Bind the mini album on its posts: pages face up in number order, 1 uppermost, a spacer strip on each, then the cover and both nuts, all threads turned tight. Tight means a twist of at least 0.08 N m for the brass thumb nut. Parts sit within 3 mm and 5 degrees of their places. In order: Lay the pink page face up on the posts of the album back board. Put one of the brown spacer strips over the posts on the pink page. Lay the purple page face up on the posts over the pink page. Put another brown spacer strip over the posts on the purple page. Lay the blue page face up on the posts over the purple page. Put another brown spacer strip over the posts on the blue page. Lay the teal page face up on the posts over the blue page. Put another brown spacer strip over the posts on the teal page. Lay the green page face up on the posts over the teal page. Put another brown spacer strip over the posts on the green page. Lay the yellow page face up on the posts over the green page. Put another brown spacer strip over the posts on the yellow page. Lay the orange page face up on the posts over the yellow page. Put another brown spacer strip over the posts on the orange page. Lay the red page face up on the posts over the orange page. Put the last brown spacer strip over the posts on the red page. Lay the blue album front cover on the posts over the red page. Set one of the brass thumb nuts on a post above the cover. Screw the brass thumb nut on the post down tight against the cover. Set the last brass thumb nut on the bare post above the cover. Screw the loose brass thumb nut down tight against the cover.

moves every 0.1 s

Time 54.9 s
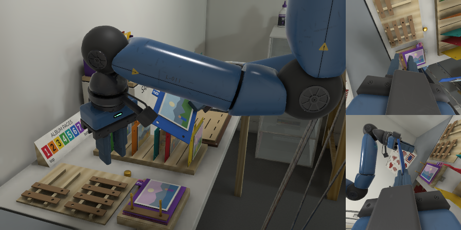C524 R513580430441504419452579538004e618545462 L473592395494598519569490572025e555546374

R507510477491507486500 L505505491493484497500
R505512478491507486500 L505505492493484496500
R501516479490507486500 L505505492493483496500
R497520479490507486500 L505505492493484496500
R492526481491507486500 L505505493494485496500
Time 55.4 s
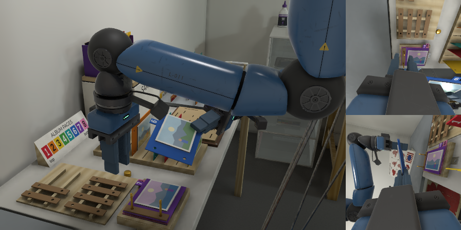C524 R514589417432507427481594527004e624545464 L476594391498600505543497590025e556546373

R488532483491507486500 L504505494495486497500
R486532485491507487500 L503503496496491498500
R487529487493506488500 L501501498
R491520492496503492500 L500500499500499500500
R496509496498501496500
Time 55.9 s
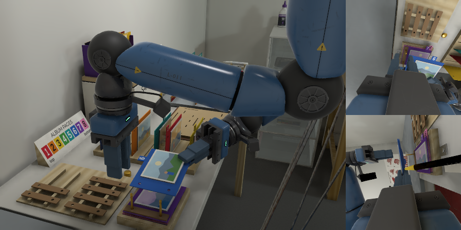C524 R508603411427513433503599515004e612546464 L477596389500600500531500595025e555546373

hold
hold
hold
R500500500
hold
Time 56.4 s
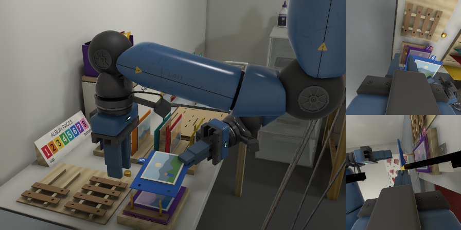C524 R508604411427513433504599515004e611546464 L477596389500600500532500595025e555546373

hold
R495500496 L492503505
R490501492 L482507510
R490502492 L470511516
R493503495 L461515521
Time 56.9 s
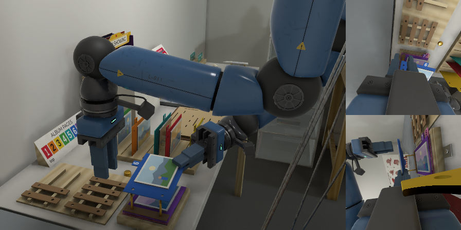C524 R504604408427513433504599515004e607546463 L467600395500600500532500595025e547546375

R496506498 L456516523
R499508500 L456516523500500500500
R501509500 L457516523
R501510500 L457516524
R500510499 L458515523
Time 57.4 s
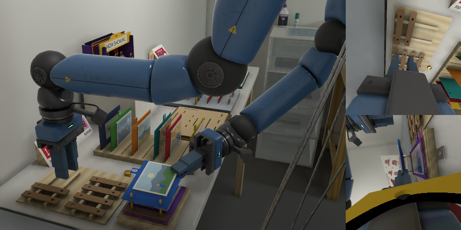C524 R504609407427513433504599515004e602545462 L443609407500600500532500595025e521540383

R500512500 L459516521
R500513500 L470519516
R500512500 L482523509
R500507500 L492522504
R501502500 L499517501
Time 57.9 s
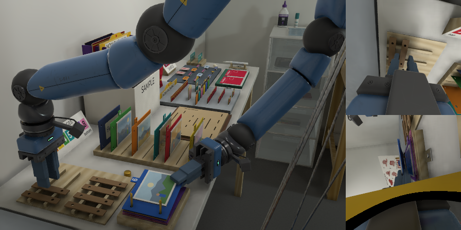C524 R504615407427513433504599515004e594544460 L431621413500600500532500595025e500529391

L501514500
L501512499
R500500500 L500507499
hold
L500500500
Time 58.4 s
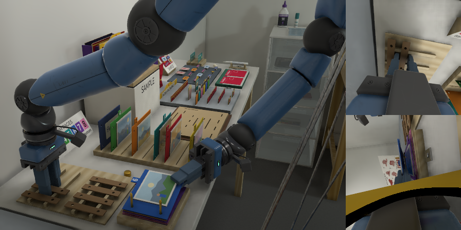C524 R504615407427513433504599515004e594544459 L431625413500600500532500595025e497526392

L501500500
R500499500500501500510 L501500500500500500475
R500499500500501500509
hold
hold
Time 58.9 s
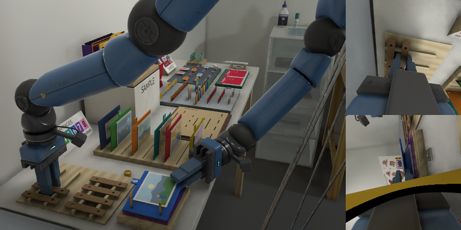C524 R504615407427513433504599515014e595544460 L431625413500600500532500595017e497526392

hold
hold
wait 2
R504499503 L502490499
R509498507 L506481498
R512498509 L517480493
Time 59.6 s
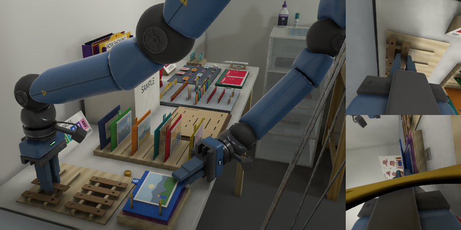C524 R505614409427513433504599515013e598545461 L432621413500600500532500595017e502530390

R513498510 L529481487
R513498511 L536482484
R511498510 L542481482
R508498507 L546482480
L548486478
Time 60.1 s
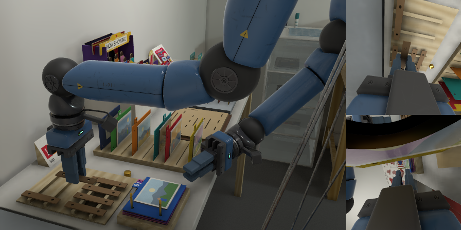C524 R511613414427513433504599515013e606546463 L452611404499600500532500595017e529543381

L549491478
L550497478
L549500479
L546501480
L537502484
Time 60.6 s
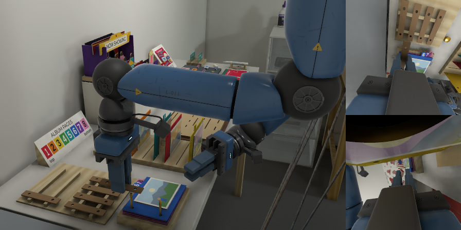C524 R511613414427513433504599515013e606546463 L479608393500600500532500595017e557546373

L522502490
L509501496
L502500499
hold
hold
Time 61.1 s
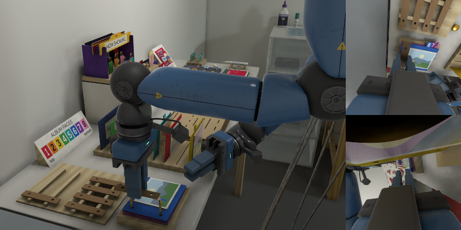C524 R511613414427513433504599515013e606546463 L485609390500600500532500595017e563545371

hold
L507500498
L512501496
L511501496
L507502498
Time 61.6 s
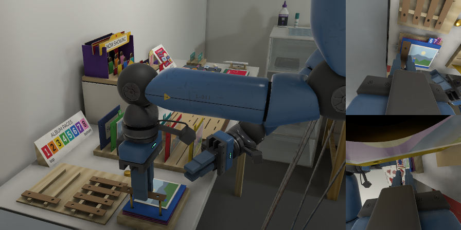C524 R512613414427513433504599515013e606546463 L489609389500600500532500595017e566544370

L503505499
L501508499
L500509500
L500508500
L500504500
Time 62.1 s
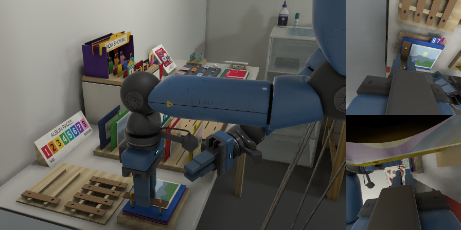C524 R511613414427513433504599515013e606546463 L490613389500600500532500595017e567544370

hold
hold
L500505500
L500510500
L500511500
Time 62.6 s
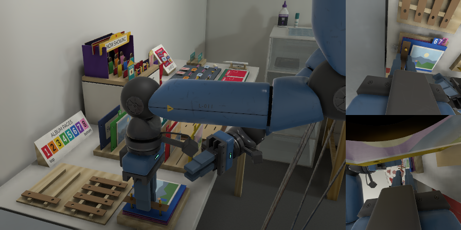C524 R511613414427513433504599515013e606546463 L490616389500600500532500595017e566544370

L500510500500500500510
L500506500500500500509
hold
hold
hold
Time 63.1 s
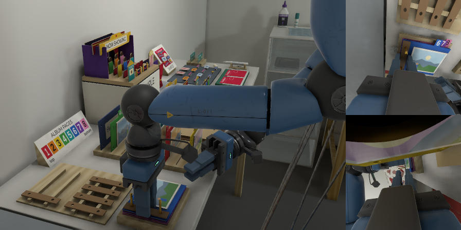C524 R511613414427513433504599515013e606546463 L490619389500600500532500595026e566544370

hold
hold
hold
R502490502502498503505 L500490500500501500500
R504479505504497506500 L500479501500503500500
R508466507506496509500 L501470505500506500500
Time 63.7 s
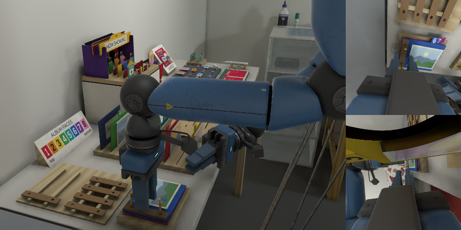C524 R513607416428512431497598519014e611546464 L490612389500600500535500594026e567544370

R510455509508494512500 L502466510499510501500
R509454512509493514500 L502474516499514501500
R507458514509493514500 L502485521500517500500
R503465517508493514500 L501491524500518500500
R499473521508493514500 L502493524500517500490
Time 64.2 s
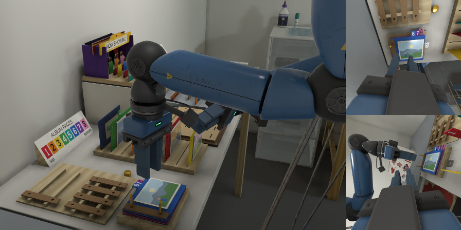C524 R516585424435506424469589533018e625545463 L491602400499600499561501580026e565544368

R496479524509493514500 L502493524500517500500
R495484526509493514500 L502492525500518501500
R494488528509493514500 L502491525500518501500
R492491530509493514500 L502492524500517500500
R490494531509493514500 L502492524500517500500
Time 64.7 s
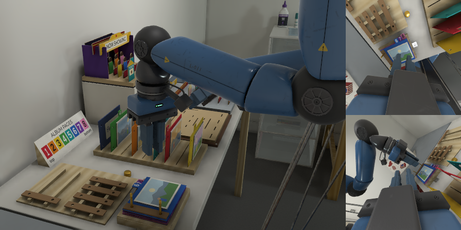C524 R513577439445504417442570541018e616546462 L492597413497600499584503555016e559545368

R489496531509493514500 L503493525500518500500
R489496531509493513500 L502493526500518500500
R490495531509493513500 L502494526500517500500
R490496531509493514500 L503494526500517501500
R490496532509493514500 L503494526500517501500
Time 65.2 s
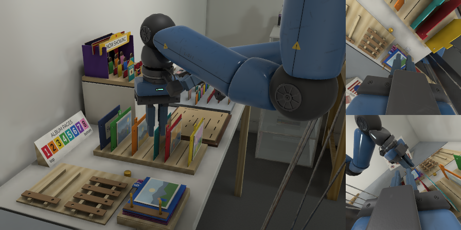C524 R507575457456505410421544542018e599545470 L493594428496600499597504523016e553546372

R490496532510494513500 L503495527500517500500
R490497532510494513500 L503496528500518500500
R490497532509493514500 L503497530500518500500
R490497532509493514500 L503498531500517500500
R490497532509493513500 L503499531501517501500
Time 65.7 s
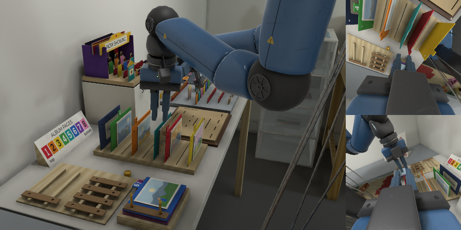C524 R501574475465510407408514536018e583539484 L494592444495600500599505490016e546545381

R490496530509493513500 L503501531501517501500
R492497523508495510500 L502508527500515500500
R495498515505497506500 L501516522500512500500
R498499508503498503500 L501523512500507500500
L500526503
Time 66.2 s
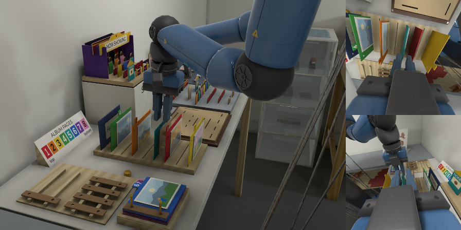C524 R498573485471515406404498529018e572531494 L495601456495600501595505468016e541544388

R501500499500500500500 L499524500
L499518500
L499509500
hold
hold
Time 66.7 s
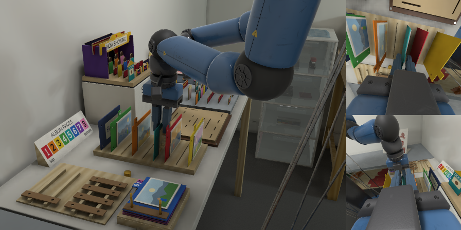C524 R498573485471515406404498529018e572531494 L494607456495600501595505468016e541544389

hold
L501500499500500500484
hold
hold
hold
hold
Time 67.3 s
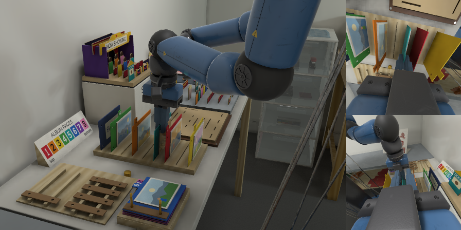C524 R498573485471515406404498529018e572531494 L494607456495600501595505469004e541544388

hold
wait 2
L501491500
L501483500501500500500
L500471499504500499500
L499467498507500499500
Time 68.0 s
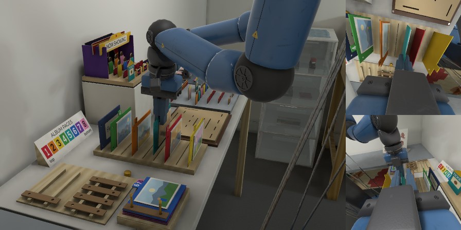C524 R498573485471515406404498529018e572531494 L494599456497600506595505469004e542544387

L498472496511500496500
L495474496514500494500
L492475496515500494500
L492475496516500494500
L492474497516500494500
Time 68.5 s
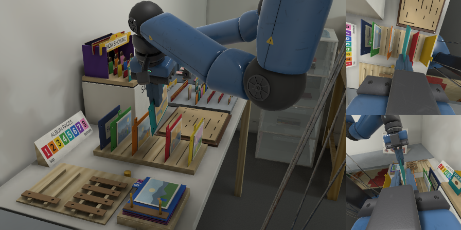C524 R498573485471515406404498529018e572531494 L491585453507594533595504470004e544545381

L494473496516500494500
L495473496516500495500
R500499498 L494475496515500495500
R497501492 L495481497511501496500
R494503484 L496487498507501497500
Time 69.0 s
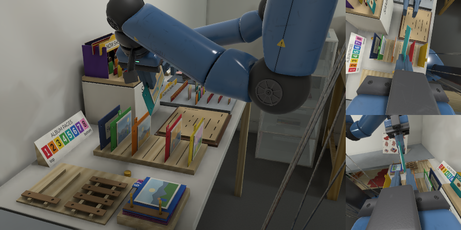C524 R497573482471515406404498529018e572532494 L488572451515582556595503470004e545545378

R492504478 L498494499503500498500
R491503475
R493503477
R495502482 L501499500
R497501490
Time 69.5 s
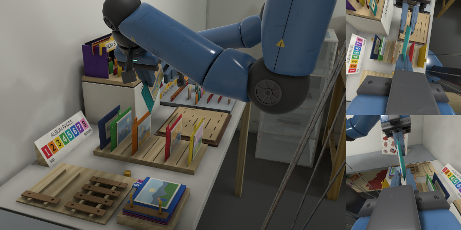C524 R494575470471515406404498529018e573534488 L488571451515581557595503470004e544545378

hold
hold
hold
L500500500501500500500
R501500500500501500482
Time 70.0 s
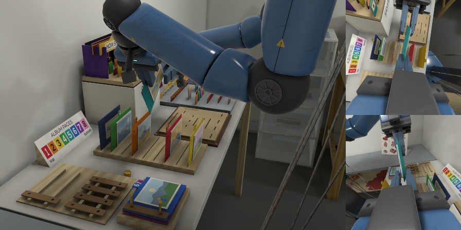C524 R493575470471515406404498529018e573534487 L488571451515580558595503470004e545545378

hold
hold
hold
hold
hold
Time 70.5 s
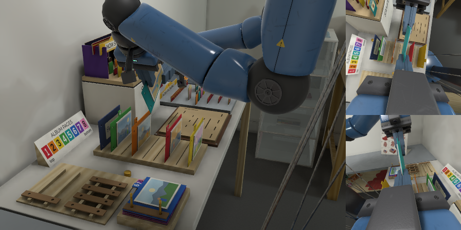C524 R494575470470515406405497530004e573535487 L488571451516580558595502470004e544545378

R499499500500500500500 L500500500500500501514
hold
hold
hold
L500498499
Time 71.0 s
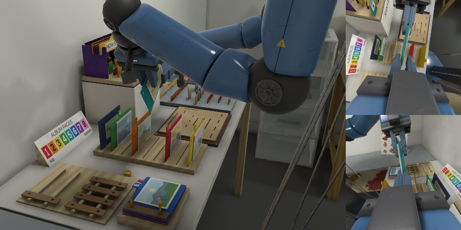C524 R493575470470515406405498530004e573534487 L488571451515580558595503470018e545545378

L498491494
L496485487499499499507
L492488476498495498500
R501500499 L488494466496490498500
R503500494498501497500 L487506462494487497500
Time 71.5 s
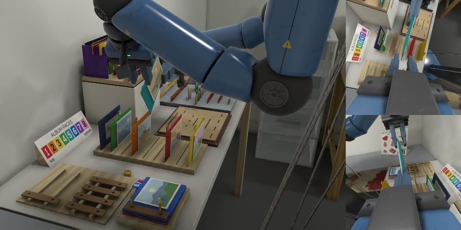C524 R494575470470515406405498530004e573535487 L483566439511582556598500480025e545546377

R505500488496503494500 L487517462494485496500
R509501482494505491500 L486521463493484497500
R513501477491506487500 L486522463492483497500
R514501474490507486500 L486521463493483496500
R513502473490507486500 L487521463493483496500
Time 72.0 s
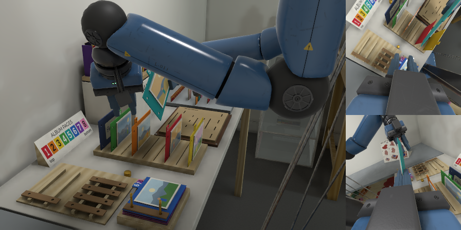C524 R500576458463509408411524538004e585541478 L476578418502588547599491512025e550546374

R513502474490507486500 L489519466492483497500
R513502474490507486500 L491517470492483497500
R513502474490507486500 L493515474493483497500
R513502475491507486500 L496514478493484496500
R513502475491507486500 L498512481493484496500
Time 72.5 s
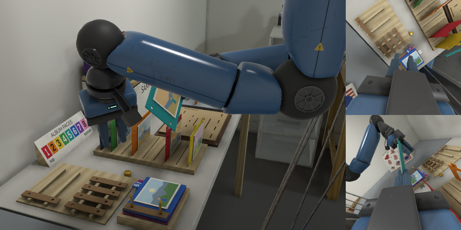C524 R507577444452505412428554543004e602545467 L472587403496594534589488544025e553546374

R513503474490507486500 L499510483493483497500
R513504474490507486500 L500509485492483497500
R512504475490507486500 L502507487493484496500
R511505476491507486500 L503506489493484496500
R509507476491507486500 L504506490493483496500
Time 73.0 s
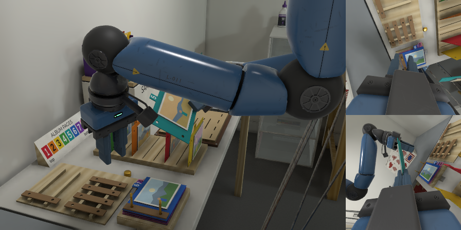C524 R513580430442505419452579539004e618545462 L473592395494598519569490572025e555546373

R507509477490507486500 L505506491493483496500
R505512478490507486500 L505506492493484496500
R501516478491507486500 L505505492493484496500
R497520479491507486500 L505505492493484497500
R493527482491507486500 L505505493493485497500
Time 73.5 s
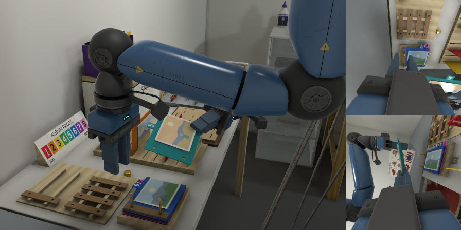C524 R514589417433508427481594527004e624545464 L476595391497600505542497591025e556546373

R488532484491507486500 L505504494494487497500
R485532485491506486500 L502502496497491498500
R486529486493505488500 L501501498499496499500
R491519491496504492500
R496509496498502496500
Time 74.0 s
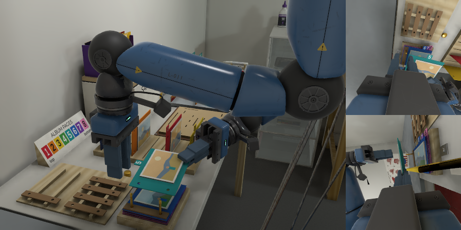C524 R508603411428513432504599516004e612546464 L477596389500600500532500595025e555546373

L500500500500500500500
hold
hold
R500500500
hold
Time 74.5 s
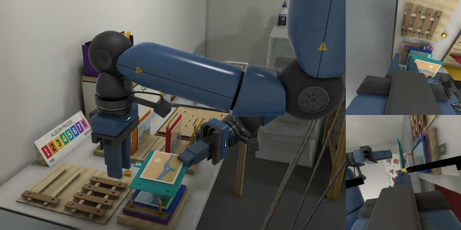C524 R508604411428514432504599515004e611546464 L477596389500600500532500595025e555546373

hold
R496500495 L492503503
R492501491500501500500 L482506507
R491502491 L468511511
R493503494 L457515514
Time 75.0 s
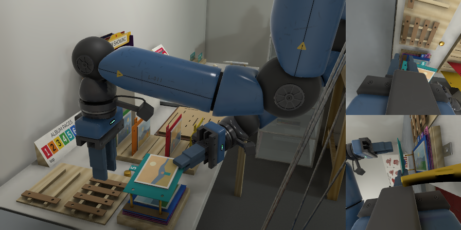C524 R505604407427513433504599515004e608546463 L467600393500600500532500595025e547546375

R496505497 L453516515
R499509500 L453516516
R500509501 L454516516
R501509501 L455516516
R501509500 L455516515
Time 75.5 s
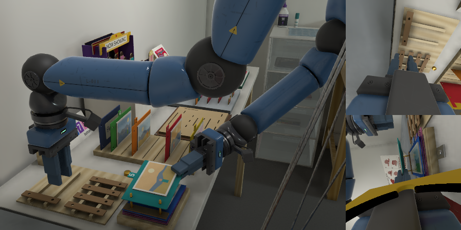C524 R504609407427513433504599515004e603545462 L441609401500600500532500595025e520540382

R500510499 L457516514
R500510499 L469519511
R500509500 L482523506
R501506500 L493521502
R501502500 L499516500
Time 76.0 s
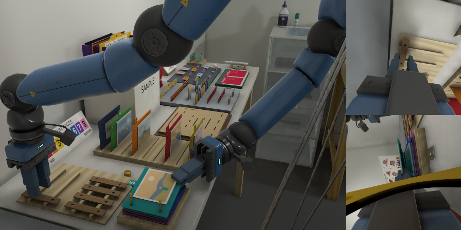C524 R504614407427514433504599515004e597545460 L428621405500600500532500595025e500529387

L501514500
L500512500
L500508500
hold
hold
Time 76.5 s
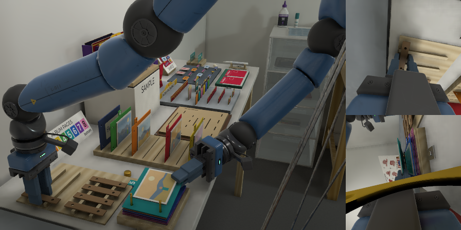C524 R504613407427514433504599515004e597545460 L428625405500600500532500595025e496526388

hold
R500499500500500500510 L501500500500500500475
R500500500500500500509
hold
hold
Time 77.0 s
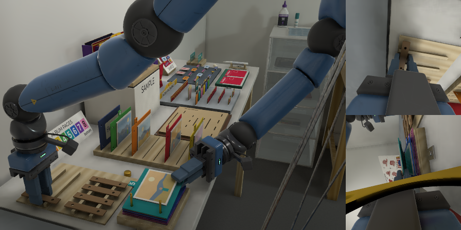C524 R504614407427514433505599515013e597545460 L429625405500600500532500595018e495526388

hold
hold
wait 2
R504499503 L502490499
R509498507 L506480498
R512497510 L518480495
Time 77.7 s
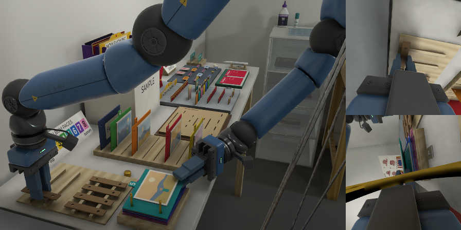C524 R506613408427514433505599515013e600545461 L429621405500600500532500595017e501530387

R513497510 L529482492
R512497510 L537483490
R510498509 L543482488
R508499507 L547483487
R504499504 L550486486
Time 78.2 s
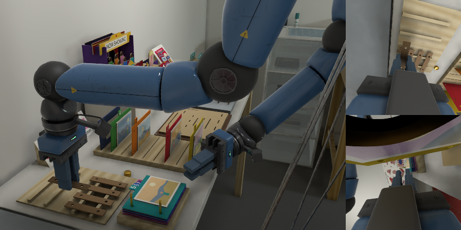C524 R512612414427514433504599515013e608546463 L450611399499600500532500595017e528543380

L552490486
L553496485
L552500486
L549502487
L540502489
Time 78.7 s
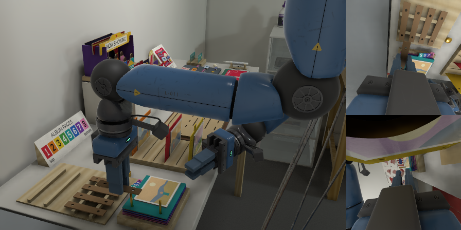C524 R512612414427514433504599515013e608546463 L478609392499600500532500595017e556546373

L524501493
R500500500 L511501497
hold
hold
hold
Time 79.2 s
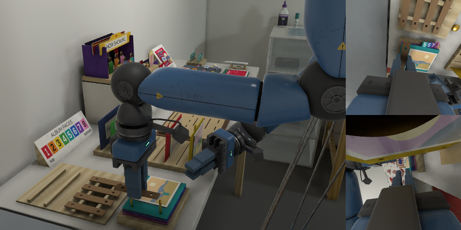C524 R512612414427514433504599515013e608546463 L485609390500600500532500595017e563545371

hold
L507500497
L512500495
L511501496
L507502498
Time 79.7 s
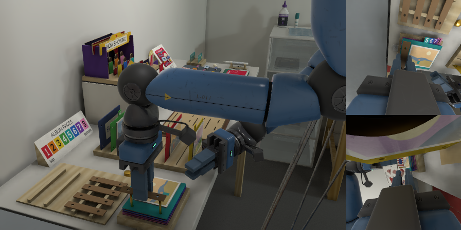C524 R512612414427514433504599515013e608546463 L489609389499600500532500595017e567544370

L504505499
L501508500
L500509500
L500508500
L500504500
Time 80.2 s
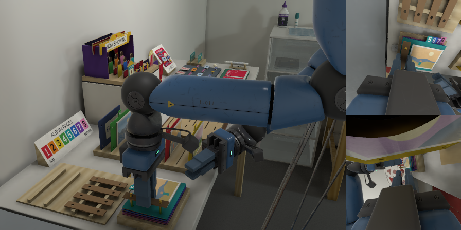C524 R512612414427514433504599515013e608546463 L490613389500600500532500595017e567544370

hold
hold
L500503500
L500507500
L500508500
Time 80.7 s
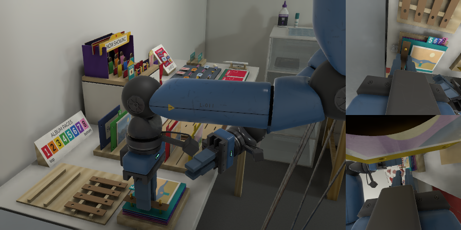C524 R512612414427514433504599515013e608546463 L490615389500600500532500595017e567544370

L500507500500500500510
L500504500500500500509
hold
hold
hold
